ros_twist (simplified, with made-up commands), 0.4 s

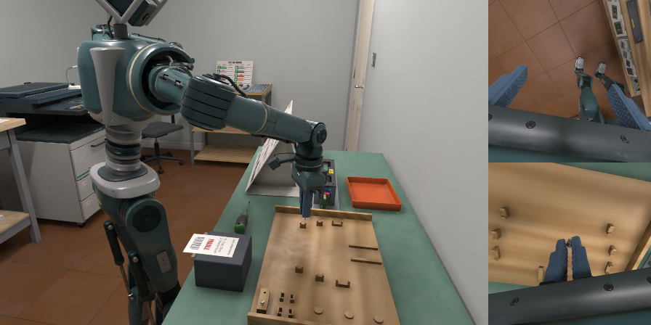R 259 -533 105, -1 0 -100, 47 88 -1, 8. L 367 327 270, 0 0 -100, 0 -100 0, 110. Base. Camera -343 -1042 532, 58 73 -35, 78 -62 -1

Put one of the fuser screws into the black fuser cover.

right_twist: {linear: {x: 0.252, y: 0.102, z: 0.032}, angular: {x: -0.01, y: 0.01, z: 0.46}}
right_gripper: {position: 0.000}
left_twist: {linear: {x: 0.000, y: 0.000, z: 0.000}, angular: {x: 0.00, y: 0.00, z: 0.00}}
left_gripper: {position: 0.110}
cmd_vel: {linear: {x: 0.000, y: 0.000}, angular: {z: 0.000}}
